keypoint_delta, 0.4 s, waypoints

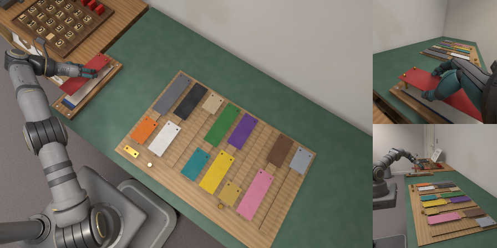R -340 768 496, 37 76 53, 88 -10 -47, 48, tips 13 8 104, 17 64 105, 3 74 105. Base. Camera 1702, 4 94 34, 100 -4 0

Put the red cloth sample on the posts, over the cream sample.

R500519501514500491488502505t500507500i500500500m500494500 B500500500
